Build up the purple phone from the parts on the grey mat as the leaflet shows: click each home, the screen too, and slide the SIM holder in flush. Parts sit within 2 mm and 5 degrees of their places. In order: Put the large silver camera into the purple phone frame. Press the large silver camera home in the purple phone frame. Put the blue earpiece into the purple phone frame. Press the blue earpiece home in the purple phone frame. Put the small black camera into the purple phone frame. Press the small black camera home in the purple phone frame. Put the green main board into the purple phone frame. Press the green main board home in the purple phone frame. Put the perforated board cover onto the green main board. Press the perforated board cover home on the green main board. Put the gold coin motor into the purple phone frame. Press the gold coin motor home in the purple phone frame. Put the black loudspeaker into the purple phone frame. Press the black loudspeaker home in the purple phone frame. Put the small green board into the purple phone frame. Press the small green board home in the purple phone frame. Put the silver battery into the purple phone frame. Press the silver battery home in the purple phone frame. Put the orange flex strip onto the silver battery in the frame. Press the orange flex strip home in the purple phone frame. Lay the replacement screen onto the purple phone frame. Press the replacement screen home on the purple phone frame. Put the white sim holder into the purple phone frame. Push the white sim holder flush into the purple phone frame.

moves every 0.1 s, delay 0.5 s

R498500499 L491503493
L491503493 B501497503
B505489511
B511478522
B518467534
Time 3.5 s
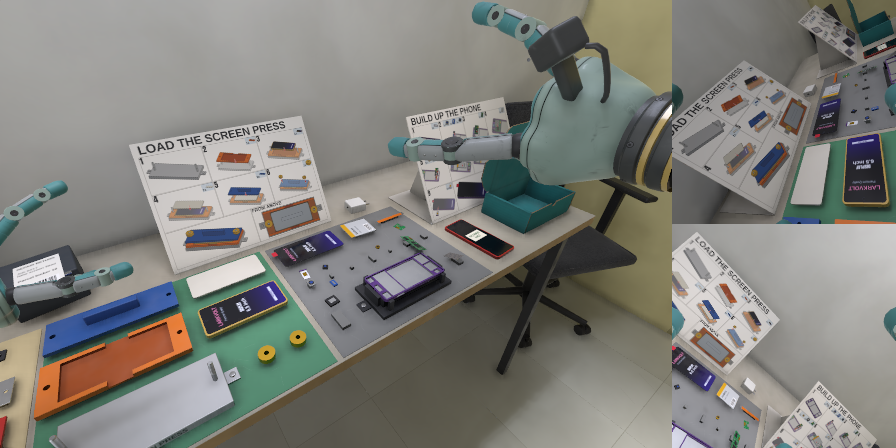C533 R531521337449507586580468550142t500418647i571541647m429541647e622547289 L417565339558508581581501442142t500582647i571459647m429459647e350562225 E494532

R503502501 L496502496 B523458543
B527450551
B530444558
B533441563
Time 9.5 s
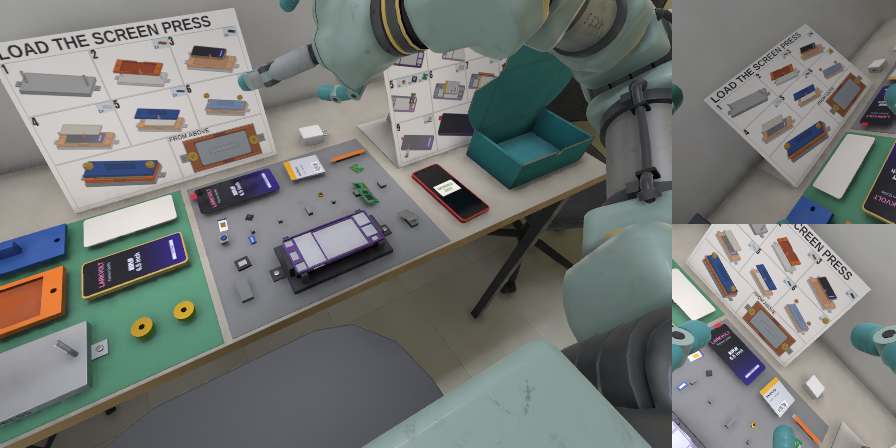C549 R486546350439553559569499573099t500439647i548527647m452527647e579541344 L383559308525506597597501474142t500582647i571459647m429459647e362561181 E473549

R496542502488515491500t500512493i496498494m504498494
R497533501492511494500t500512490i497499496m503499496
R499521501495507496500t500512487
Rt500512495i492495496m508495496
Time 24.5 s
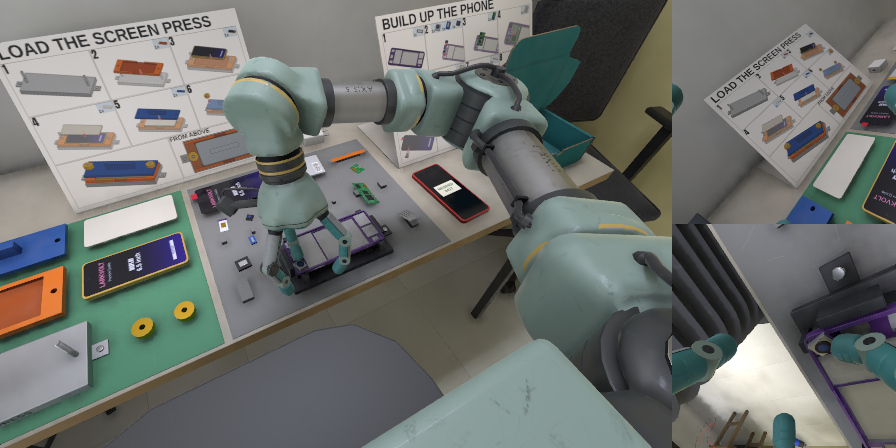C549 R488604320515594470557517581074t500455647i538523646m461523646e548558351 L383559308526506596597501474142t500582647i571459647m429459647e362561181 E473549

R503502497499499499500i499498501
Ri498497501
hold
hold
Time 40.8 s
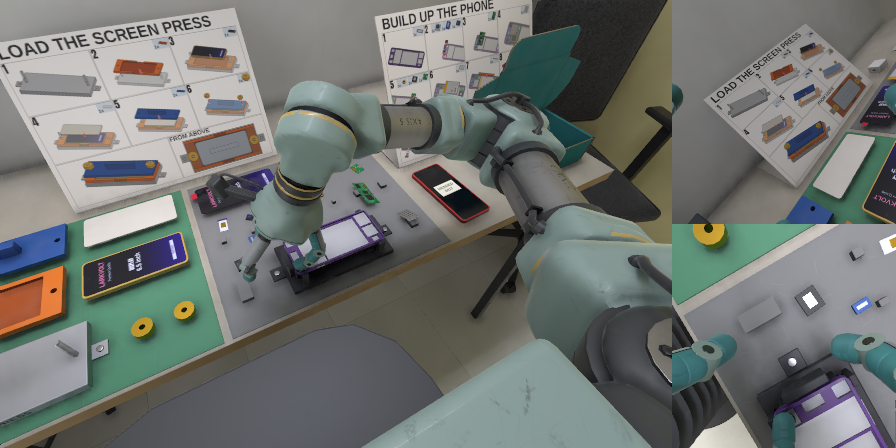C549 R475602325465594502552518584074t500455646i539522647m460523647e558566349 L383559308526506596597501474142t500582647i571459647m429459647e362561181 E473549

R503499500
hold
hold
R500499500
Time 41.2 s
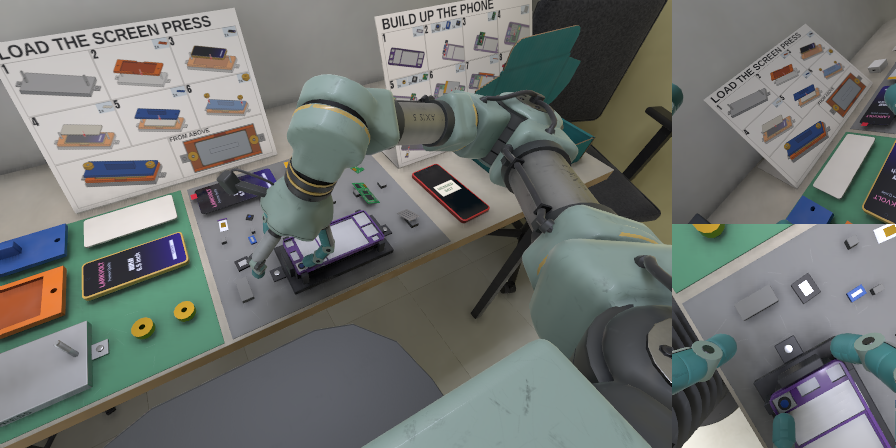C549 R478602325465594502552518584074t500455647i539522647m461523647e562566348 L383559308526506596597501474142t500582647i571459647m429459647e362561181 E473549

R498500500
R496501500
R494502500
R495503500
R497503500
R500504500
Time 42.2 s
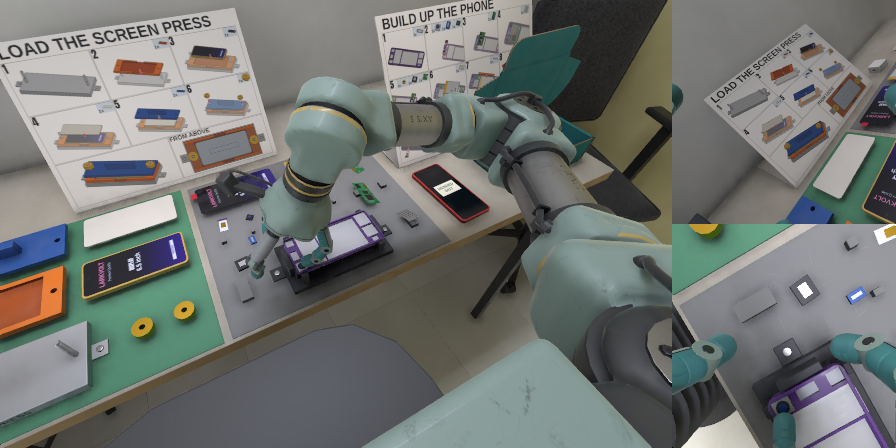C549 R477603326466594502552518584074t500455647i539522647m461523647e560566348 L383559308526506596597501474142t500582647i571459647m429459647e362561181 E473549

R500508500m497500501
R500508500
Rm496501502
Rm495502503
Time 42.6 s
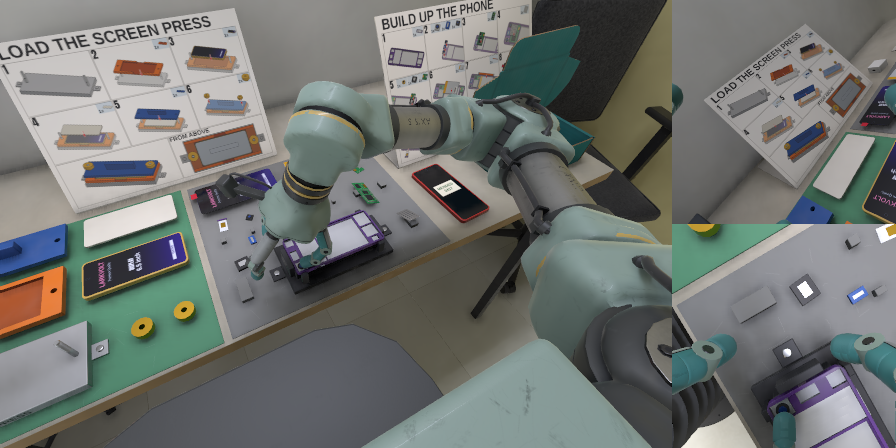C549 R477604326466594502552517584073t500455647i539522647m463522646e560567349 L383559308526506596597501474142t500582647i571459647m429459647e362561181 E473549

Rm494503503
Rm493503503
Rm493503504
R499505500t500504497i496498496m501499497
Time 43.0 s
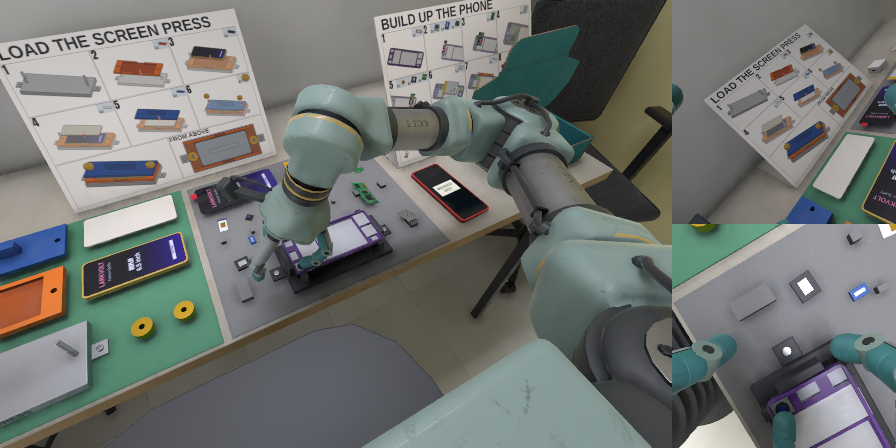C549 R477605326467594502552517584072t500455647i539522647m464521645e560567349 L383559308526506596597501474142t500582647i571459647m429459647e362562181 E473549

R498497500499502502500t500509492i489494486m509495488
R496489502498505501500t500512488
R494485505495514499500t500511489i491495490m510494491
R492488509493522496500t500508493i491495496m509495497
R490496512491529494500i491495499m510494499
R488502514490533493500t500503499i496497500m504497500e473504501
R486505515490535492500t500505500i496497500m504498500
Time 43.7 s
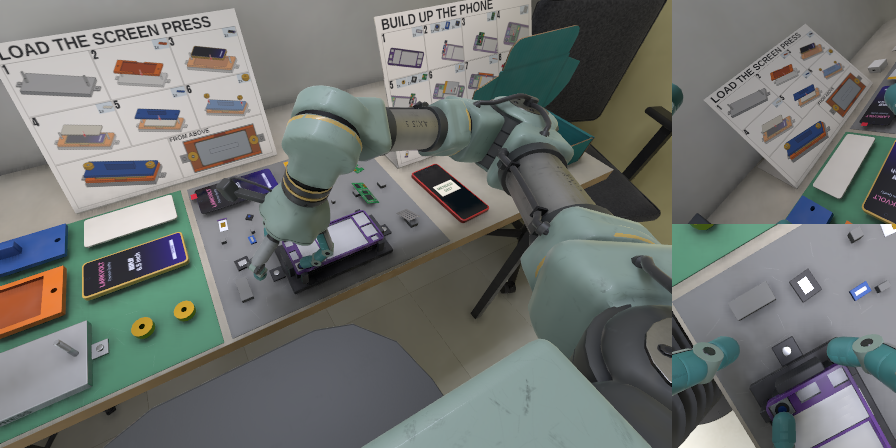C549 R477605326467594501553517583057t500462641i531518639m470518638e560567349 L383559308526506596597501474142t500582647i571459647m429459647e362562181 E473549

R486506515491536492500t500506500i497498500m502499500
R487507515492536492500t500506500
R487507515493536492500t500504500i498499500
R487507515494536492500t500500499i498499499m502499499
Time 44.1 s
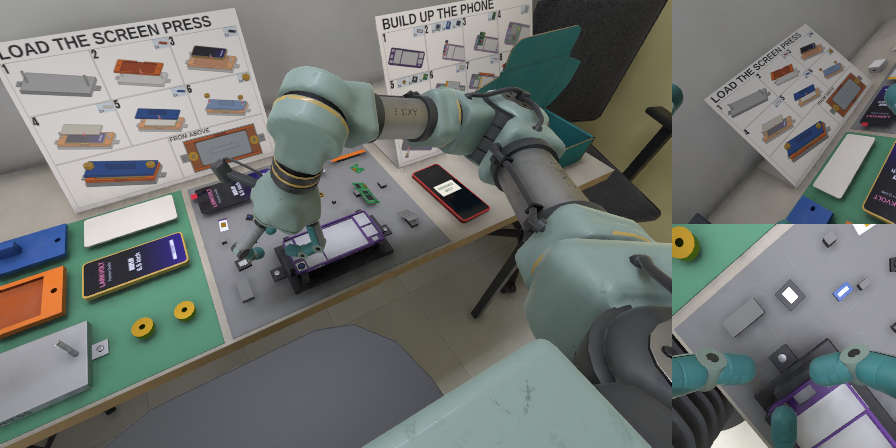C549 R474602329471596501572520567034t500472632i521512632m480511633e554565350 L383559308526506596597501474142t500582647i571459647m429459647e362561181 E473549

R487508515495536492500t500504497i492495495m509495495
R486508515496536492500t500501500i498499499m502499499
R486509515497536492500t500505499i494497497m505497497
R487509514498534492500t500500502i504503503m495503503e476497498
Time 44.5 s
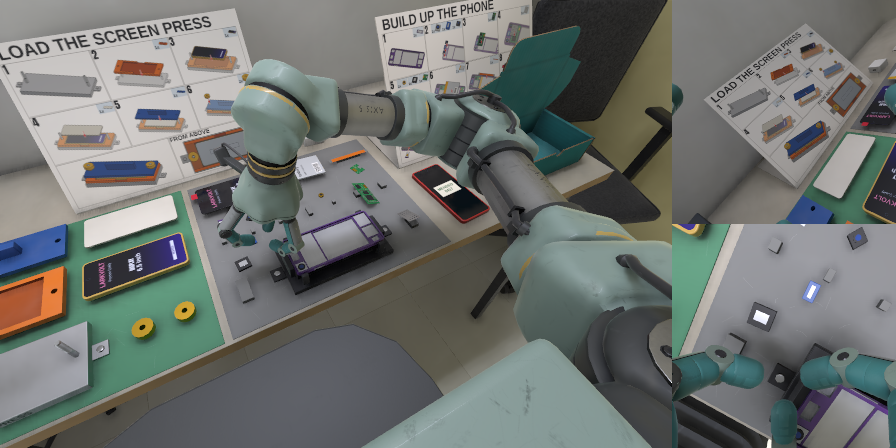C549 R469605334481598501593518531025t500478632i518510633m483510632e545567350 L383559308526506597597501474142t500582647i571459647m429459647e362561181 E473549

R489509513498531493500e478495498
R491509511499526494500e483492499
R493508509500521496500i502501501m498501501e487494499
R496506505500514497500e491497499
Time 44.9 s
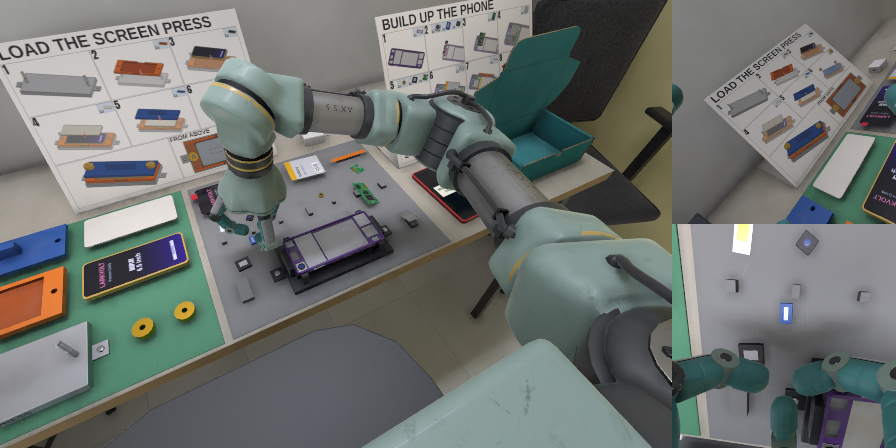C549 R465608339490600500599510490017t500481631i513507630m487507630e537567349 L383559308526506596597501474142t500582647i571459647m429459647e362561181 E473549

R499502502e495500499
hold
hold
hold
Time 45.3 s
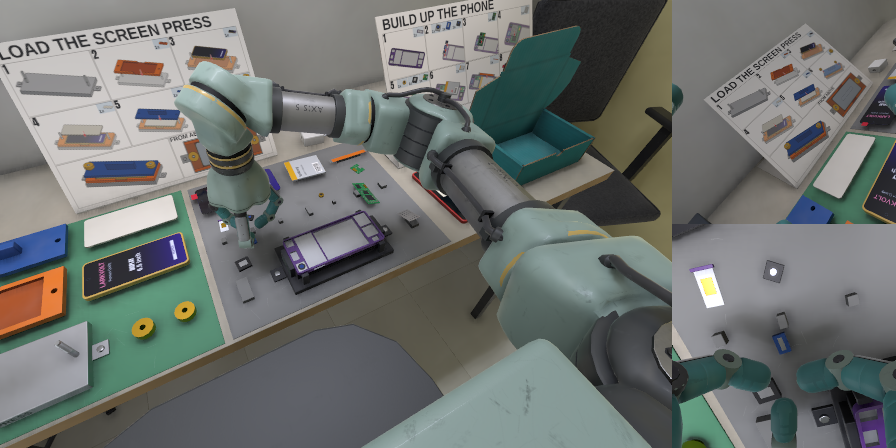C549 R461611344499600500590501457022t500481632i516510632m483510632e531565349 L383559307526506597597501474142t500582647i571459647m429459647e362561181 E473549

R499491498497500506500t500496500i504502500m497502500
R497485496494500512500t500488500i511506500m489506500
R495482495490500519500t500485505i518510509m483510509
R494486494489500521500t500480513i516509513m484509513
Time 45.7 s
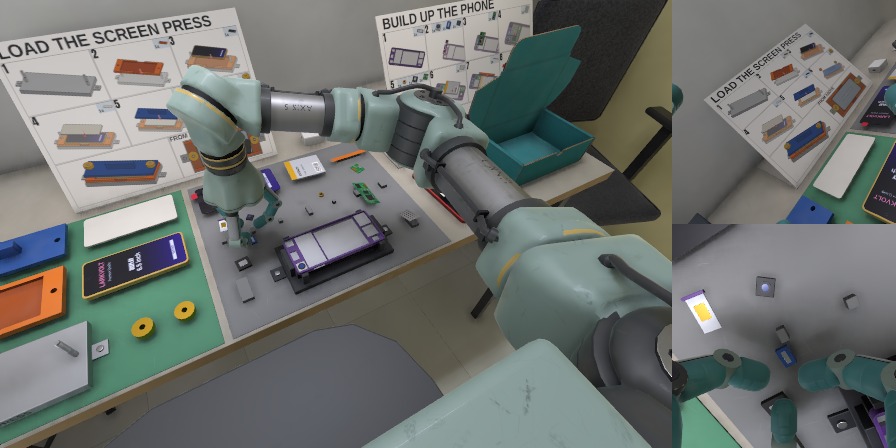C549 R461612345500600500586499449022t500481633i516510633m483510633e530564349 L383559307526506596597501474142t500582647i571459647m429459647e362561181 E473549

R495492495489500520500i513508512m487508512
R495498496491500516500i507504506m493504506
R497500497494500511500t500498502
hold
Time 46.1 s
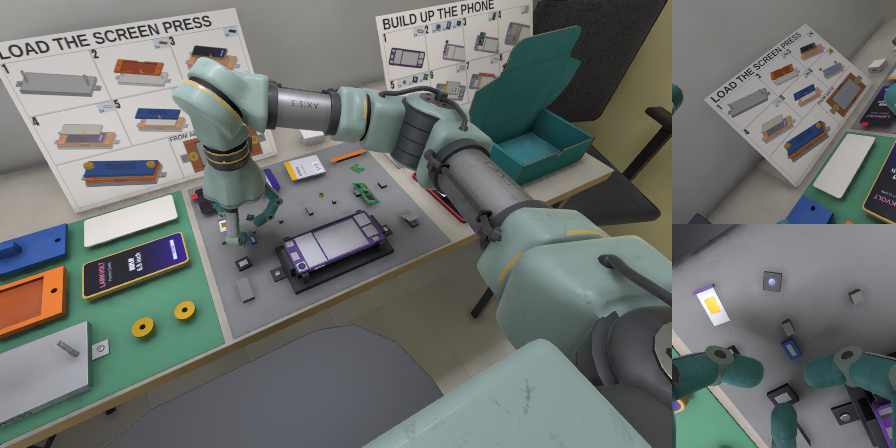C549 R459609344490599495586505449043t500471634i526515635m474515635e533567349 L383559308526506596597501474142t500582647i571459647m429459647e363561181 E473549

Rt500499500
Rt500498500
Rt500498501
hold
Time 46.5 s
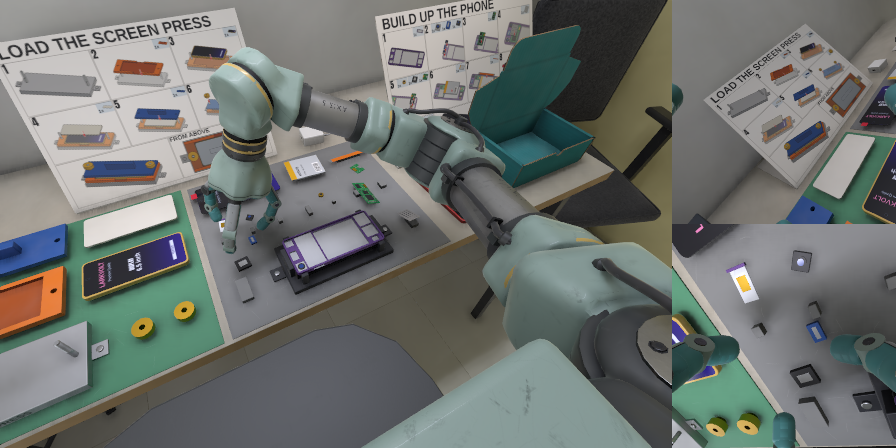C549 R456607342472595484584516448073t500457646i539522646m461522646e539575348 L383559307526506596597501474142t500582647i571459647m429459647e362561181 E473549

R501502500
R501507499
R500512499
R500515498500500499500
R497513497
R495508496
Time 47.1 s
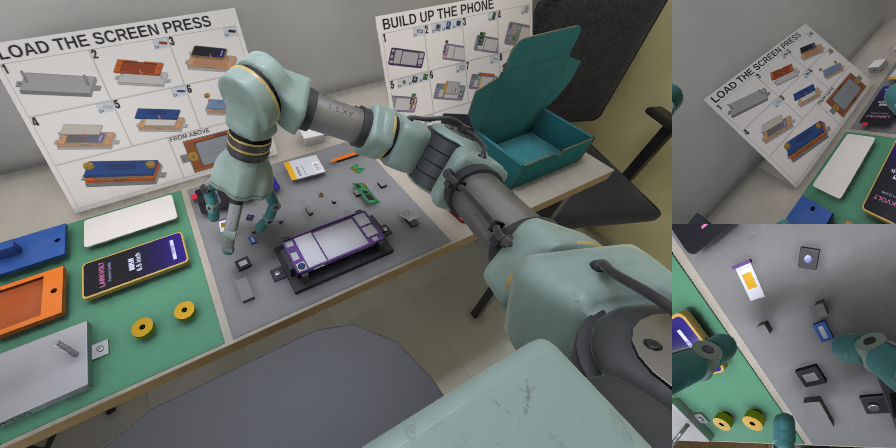C549 R456608342470594483583518448074t500455647i539523646m461523646e540577347 L383559308526506596597501474142t500582647i571459647m429459647e362561181 E473549

R492503494
R491500494
R492500494
hold
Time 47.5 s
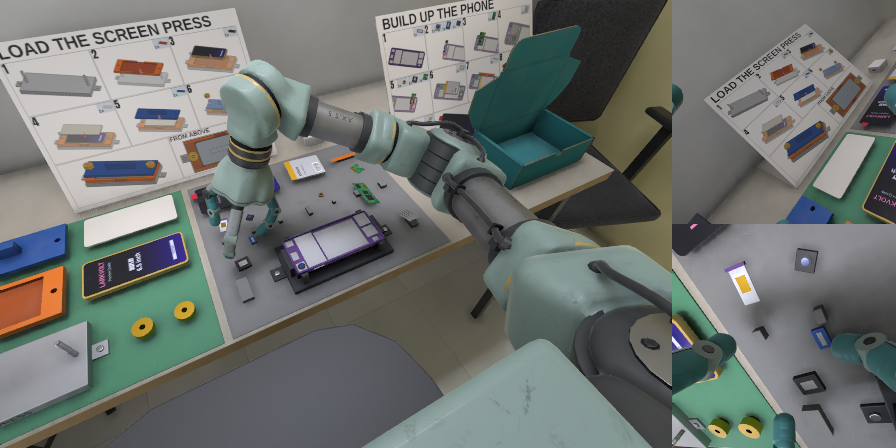C549 R456612342470594483583517448074t500455647i539523646m461523646e540579347 L383559308526506596597501474142t500582647i571459647m429459647e362561181 E473549

hold
hold
R501499499
hold
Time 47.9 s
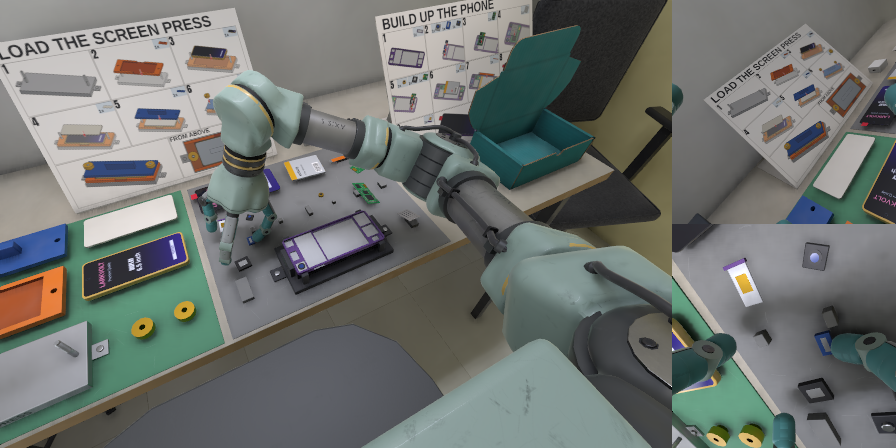C549 R453613340471594483583517448074t500455647i539522646m461523646e537579346 L383559308526506596597501474142t500582647i571459647m429459647e362561181 E473549

R501499499500501500500t500505496i495497495m504498496
R502496500500505498500t500509491i489493486m510494487
R504493502501509494500t500512488i489494487m511494487
R506491503501514490500t500511490i491495492m510494491
R508493504502518487500t500509494i491495497m509495496e487484503
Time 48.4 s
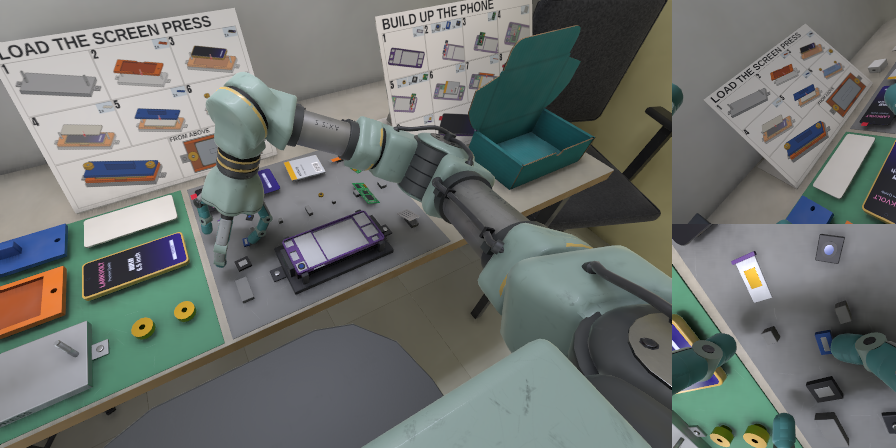C549 R452613340471594484584517448074t500455647i539522646m461523646e536579346 L383559308526506596597501474142t500582647i571459647m429459647e362561181 E473549

R509497504503521485500i491495499m509495499e484485502
R509499504504523484500t500503499i495497500m505497500e484482502
R509500504505523485500t500504500i496498500m504497500e486477503
R509500504505521487500t500506500i497498500m504498500
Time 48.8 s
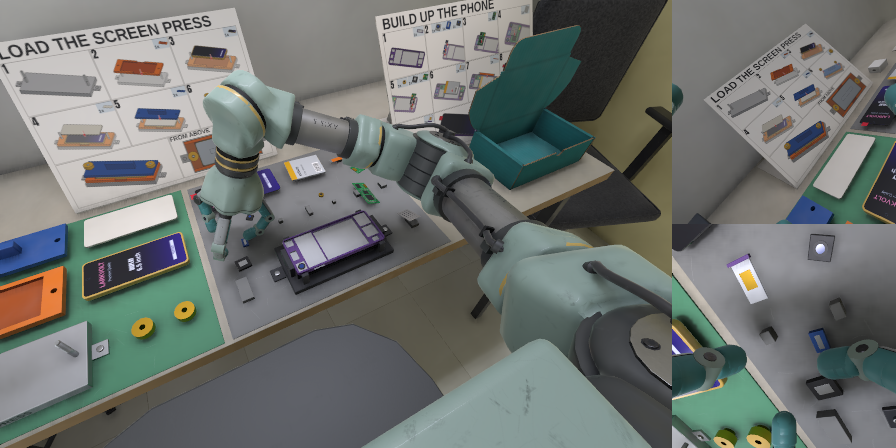C549 R453612340475596486580513441047t500468635i527515633m473516634e535577347 L383559308526506596597501474142t500582647i571459647m429459647e362561181 E473549

R508501503505518489500t500506500i497498500
R507501503504514491500t500504500m502499500e491483501
R505500502503509494500t500500499i498499499m502498499e493485501
R503499501t500505497i492495495m508495495
